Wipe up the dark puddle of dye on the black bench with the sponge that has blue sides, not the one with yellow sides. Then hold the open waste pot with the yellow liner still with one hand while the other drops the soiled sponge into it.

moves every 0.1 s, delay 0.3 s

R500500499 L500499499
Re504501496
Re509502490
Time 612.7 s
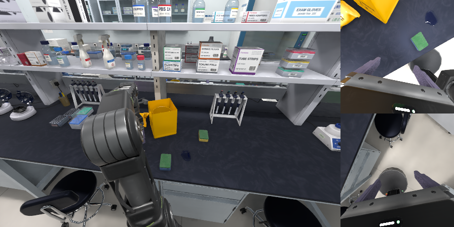C535 R621631257500600500561500420110e560547201 L455632373500600500561500420110e473549292

Re511502488
Re511502489
R499500499500500500488e509502490
R493501504501499500500e505502492
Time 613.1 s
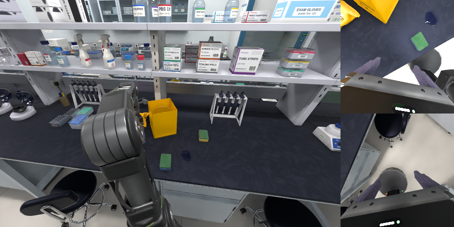C535 R622631257500600500561500421110e562548199 L455632373500600500560500420110e473549292

R486502511502497499500
R476505519502495499500
R467507526503494499500
R461509530504493498500
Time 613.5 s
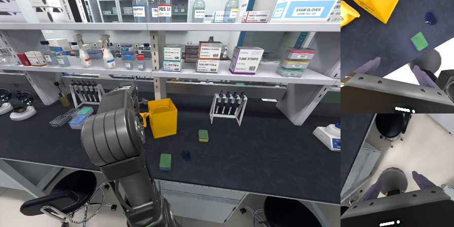C535 R619632258500600501562500421098e566548194 L455632373500600500560500420110e473549292

R459509532504493498500
R459509532504493498500
R460509532504492498500
R460509532504492499500
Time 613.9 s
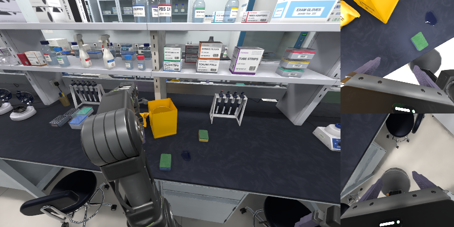C535 R605636270503600505569502428098e565548194 L455632373500600500560500420110e473549292

R459509533505492499500
R459509533505492499500
R459508532504492498500
R460508532504492498500
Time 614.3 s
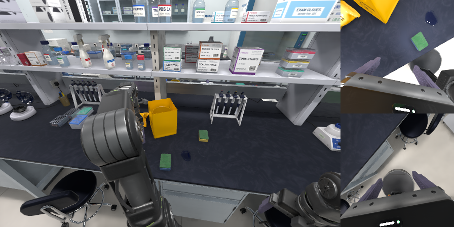C535 R587640285505599510577503436098e559547200 L455632373500600500560500420110e473549292

R459509532505492499500e478502521
R460509532505492499500
R460508533505492498500
R460508533505492499500
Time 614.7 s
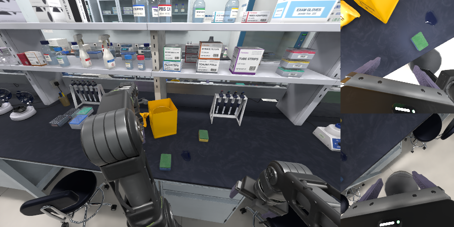C535 R569644299506598517584504446098e551547209 L455632373500600500560500420110e473549292

R459509533505493499500
R460509533505493498500
R459508532505492498500
R459508532504492499500
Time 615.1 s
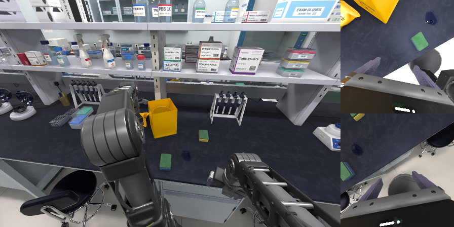C535 R551648313506597523590504457098e542549219 L455632373500600500561500420110e473549292

R460508533504492499500
R460508533505492499500e477516522
R460508533505492498500
R459508533505492498500
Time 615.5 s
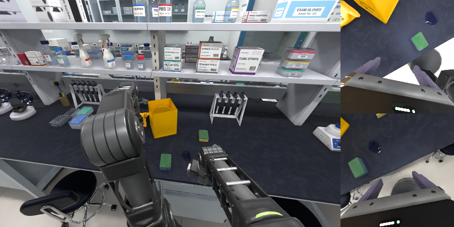C535 R532652328506595529594504467098e533553229 L455632373500600500560500420110e473549292

R460508533505492499500
R460508533505492499500
R460508533504492498500
R461508532504492498500
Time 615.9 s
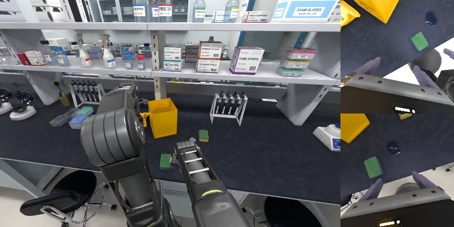C536 R514657342505593536598502479098e523561239 L455632373500600500560500420110e473549291

R464507530505493499500
R472505522504495499500e494523517
R482502515503496499500e501516514
R492500508
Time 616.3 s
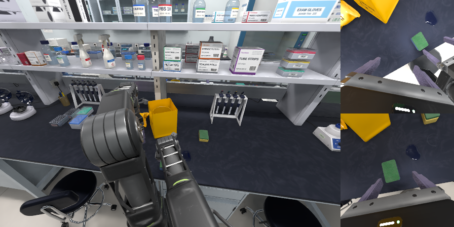C536 R497661356503591541600500491098e516573249 L455632373500600500560500420110e473549291

hold
R500499500
hold
R501500500
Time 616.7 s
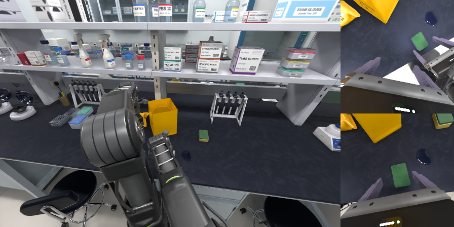C536 R489662362503590543600499495098e514580254 L455632373500600500560500420110e473549291

R504505501
R507511502
R508519504500501501500
R507526505
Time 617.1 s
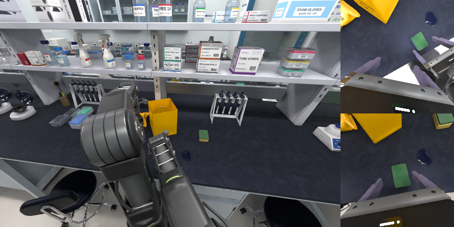C536 R489662363502590544600500495098e514581254 L455632373500600500560500420110e473549291

R504527505
R502522505
R501517504
R501513502
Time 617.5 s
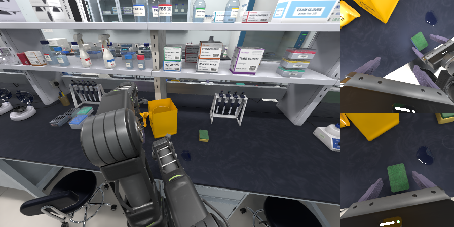C536 R492672365502590543600500494098e515584257 L455632373500600500560500420110e473549291

R500506500
R500501499
hold
R500499499501500500460
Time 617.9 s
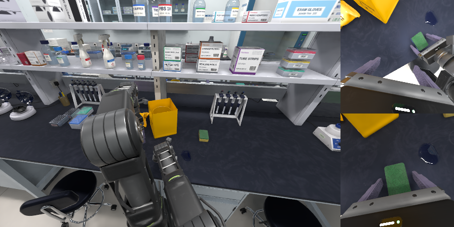C536 R493679366502590543600500494098e515589260 L455632373500600500560500420110e473549291

R500499499501500500460
R501499499500500500460
hold
R500500499500500500462
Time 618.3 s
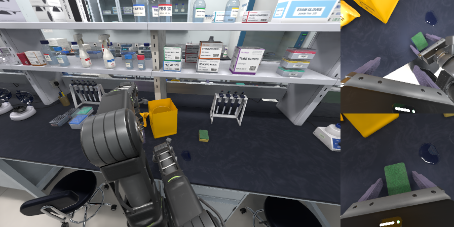C536 R492679366502590544600500494098e515589260 L455632373500600500560500420110e473549291

R500499499
hold
hold
R500500499500500500495
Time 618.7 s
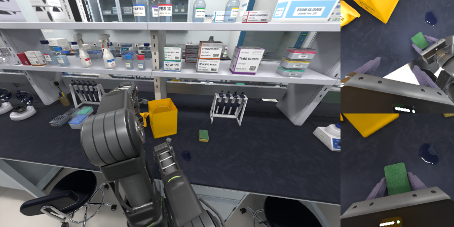C536 R492679366502590544600500494065e515589260 L455632373500600500560500420110e473549291

hold
R501499499
hold
hold
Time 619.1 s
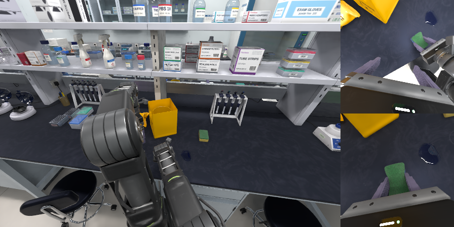C536 R492679367502590544600500494049e515589260 L455632373500600500560500420110e473549291

R501490499
R502481499
R509482502500497500500
R519488505500493500500
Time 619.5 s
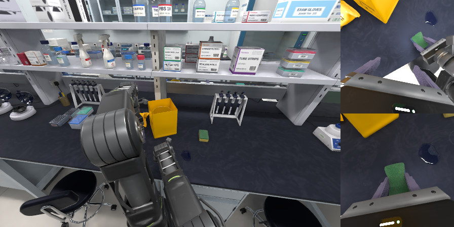C536 R493679366502590544600500494049e515589260 L455632373500600500560500420110e473549291

R532496510500489500500
R540501512500486500500
R537506511500487500500
R527508508500490500500
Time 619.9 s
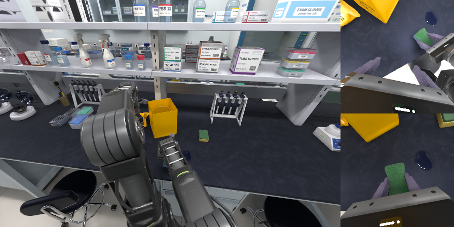C536 R498672368499590544600500502049e519585260 L455632373500600500560500420110e474549291

R515514504500494500500
R507517501
R510512501
R516505502
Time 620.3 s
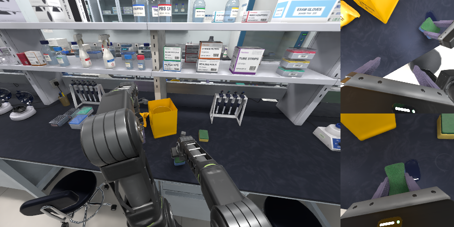C536 R512676373492590543598500519049e533585265 L455632373500600500560500420110e473549291

R522503502
R523502503
R525502503
R524502503
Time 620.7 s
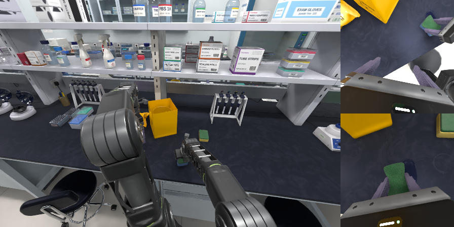C536 R517680374491590543598500520049e537588267 L455632373500600500560500420110e473549291

R524501503
R525502503
R524502504
R522501506
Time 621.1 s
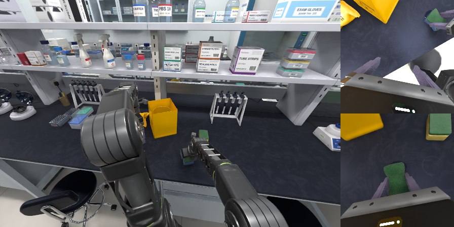C536 R527680376491590543598500520049e542588268 L455632373500600500560500420110e473549291

R514501511
R505502516 L500499501500500500460
R494501515 L502497508502499498460
R486501510 L505494519503498497460
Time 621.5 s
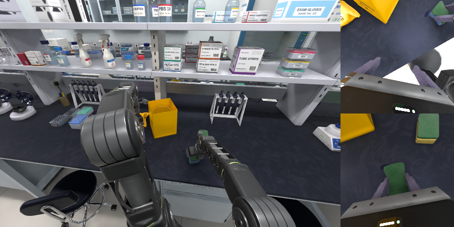C536 R536680379491590543598500520049e548590270 L455632373500600500560500420110e473549291

R480501503 L508490532505497495500
R477501497 L511488544507496492460
R475501494 L512486549509495491460
R476501493 L512486551509494491460
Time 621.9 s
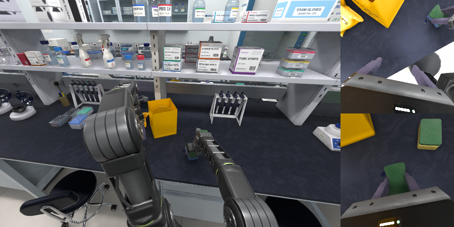C536 R533680385491590543598500520049e546600273 L457630379503600503562500422097e472549294

R476501493 L512486553510494491460
R476501493 L512488554510494491460
R476501493 L513490554510494491463
R477500494 L513492554510494491500
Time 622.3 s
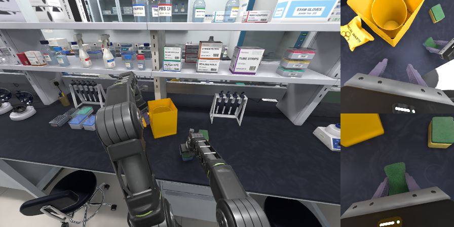C536 R523680383492590543598500520049e541598272 L462624401516598515568500427061e470554306

R482495497501500501500 L513494554510495491500
R487487500502500501500 L512495555510495491500
R494474506504500501500 L512496553510494491500
R498464510506500501500 L511497548509494492500
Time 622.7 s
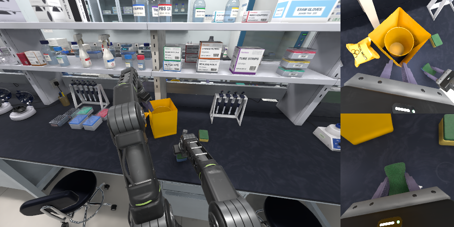C536 R514680382491590544598500520049e536598271 L467621425526592530574500433025e469562321

R499467508506500501500 L508497536507496493500
R499476505504500501500 L505498524506497495500
R500487502 L501498512
R500494500501500500500
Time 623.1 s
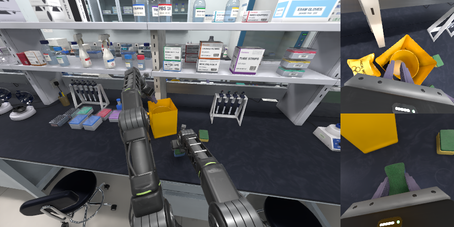C536 R511668385490586550598500519049e535594269 L473620447534584542579498439020e468576336

hold
L500498498
hold
hold
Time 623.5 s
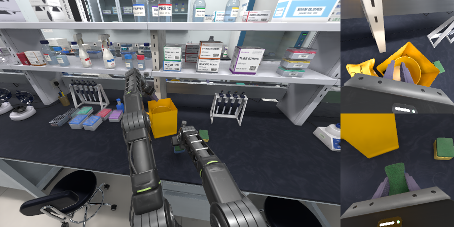C536 R511664386490585552598500520049e535592269 L473620453536581546580498440020e468582340

hold
R500499497 L500498497
L500498496
R500498497
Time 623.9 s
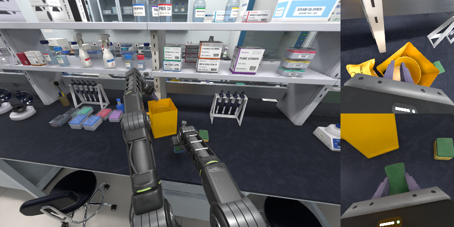C536 R511664386490585552598500520049e535592269 L473620453536581546580498440020e468582340

hold
hold
hold
R504507494498500500500
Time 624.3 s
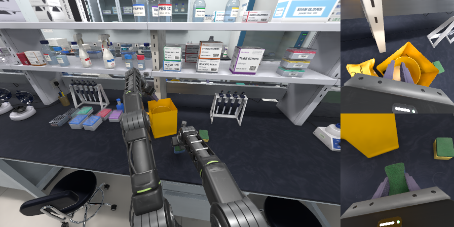C536 R511664386490585552598500520049e535591268 L473619452536581546580498440020e468581339

R508516489496500499500
R512525485494500499500
R514529484493500499500
R511528489495500499500
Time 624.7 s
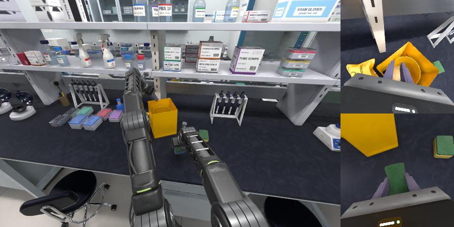C536 R513666385490586550598500520049e535591268 L473619452536581546580498440020e468581339

R508522495
R511513499
R515504502 L500500498
R519503504 L500506500
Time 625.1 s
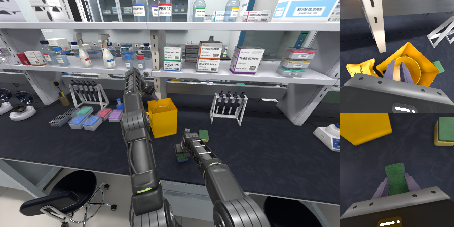C536 R517678380491590543598500520049e537593270 L473619452536581546580498440020e468581339

R520502504 L500514502499500501500
R520501504 L499520503498500501500
R519501505 L498522504498500501500
R520501504 L496522503498500501500
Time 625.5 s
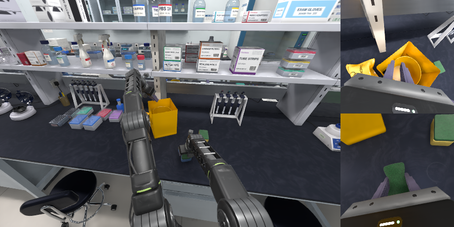C536 R524680382491590543598500520049e541596271 L473621453536581546580498440020e468581340

R519500504 L495521502499500501500
R515494505501500500500 L496518500499500502500
R509485506503500500500 L498516499
R504471509506499501500 L499513499499500501500
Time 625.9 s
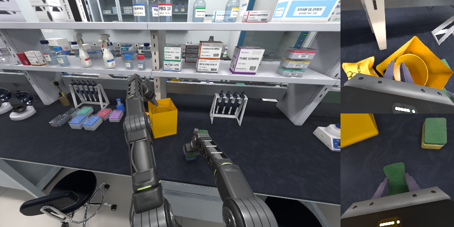C536 R532680384491590543598501520049e545598272 L472632455535583543580498440020e468587343

R500461511508499501500 L499511498
R499466509507499501500 L500510497
R499476506505499501500 L500509497
R500487503 L500505498
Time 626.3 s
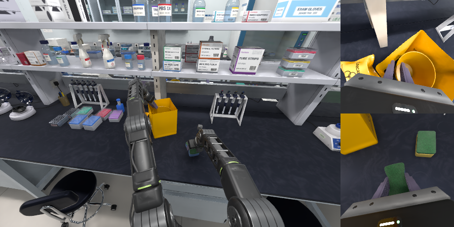C536 R535671388489587548598500521049e548598272 L471639455533585542580498440020e468589344

hold
hold
R500499498 L500498498500500500496
hold
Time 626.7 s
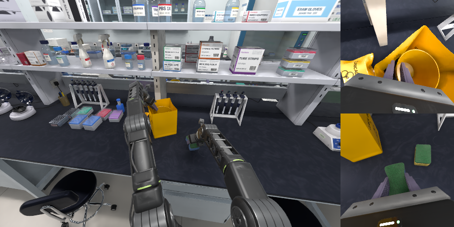C536 R535663391488584553598500522049e548594271 L471642455533585542580498440020e467589344

hold
hold
L500499498500500500496
hold
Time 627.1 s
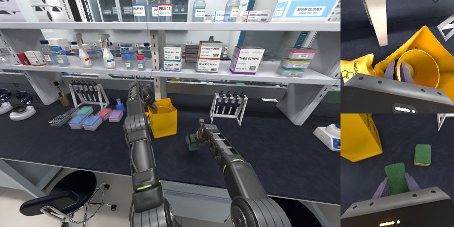C536 R535663391488584553598500522049e548594271 L471642455533585542580498440020e467589344

L500499498500500500497
hold
L500499497500500500497
hold
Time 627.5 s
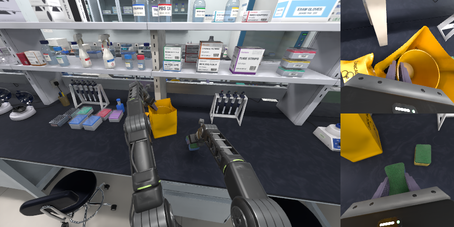C536 R535663391488584553598500522049e549594271 L471642455533585541580498440008e467589344

hold
hold
hold
hold
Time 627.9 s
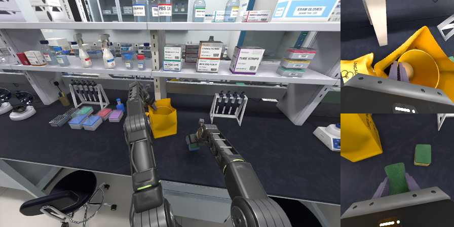C536 R535663391488584553598500522049e548594271 L471642455533585541580498440004e467589344

hold
hold
hold
hold
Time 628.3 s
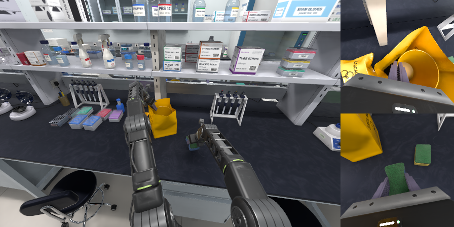C536 R535663391488584553598500522049e548594271 L471642455533585541580498440004e467589344

hold
hold
hold
hold
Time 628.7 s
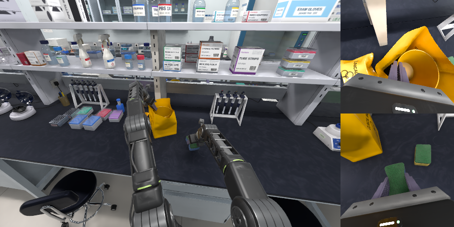C536 R535663391488584553598500522049e548594271 L471642455533585541580498440004e467589344

hold
hold
R498489500503500501500 L500498495
R496478503507500501500 L501498491
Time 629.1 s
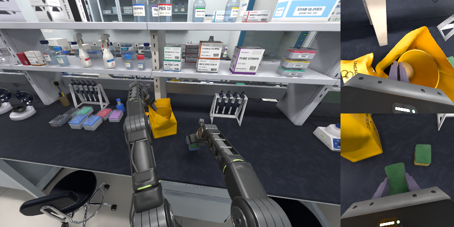C536 R535663391488584553598500522049e548594271 L471642455533585541580498440004e467589344

R493465505512500502500 L502498488
R491454507515500503500 L503499487
R490447509517500504500 L503499486
R489447509518500504500 L503499485
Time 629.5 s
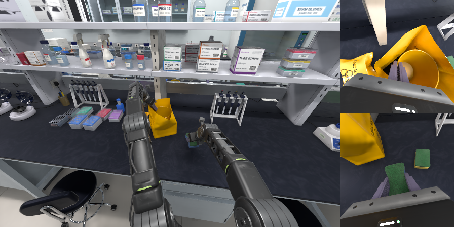C536 R534657393487580559598500522049e549591269 L471642453533585541580498440004e467586342

R487449509518500504500 L503499486
R482451510518500504500 L503499486
R477455510518500504500 L502499486
R472460510518500504500 L502499486
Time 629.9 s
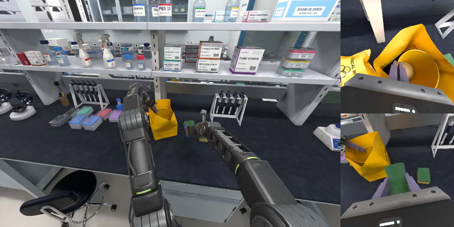C536 R529635397483561577598500521049e551578262 L473642448533585542580498440004e467578337

R470466510518500504500 L502499486
R470470509516500503500 L503499485
R477478506513500502500 L503499485
R484484503509500502500 L503499486
